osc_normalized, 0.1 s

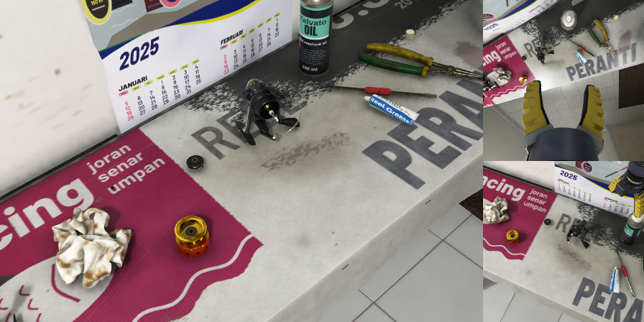R 414 63 358, 7 -6 -100, -98 21 -8, 61. Camera 785 619 564, -23 -66 -72, -92 39 -6

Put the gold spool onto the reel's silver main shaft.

[0.095, 0.050, -0.068, 0.055, -0.066, -0.099, -0.34]
